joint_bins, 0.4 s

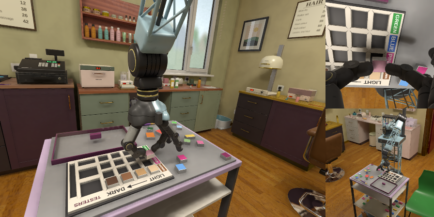R joints -52 52 -37 106 42 39 85, 649 240 55, -1 -8 -100, -8 -99 8, 20, tips 0 -24 158, 30 100 173, 0 20 160, -30 101 174. Torso joints 548. Base. Camera 301 490 329, 73 -62 -28, -62 -78 8

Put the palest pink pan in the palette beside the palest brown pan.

125 130 126 128 131 129 139 9 128 128 128 128 128 128 128 128 128 128 126 128 128 128 128 128
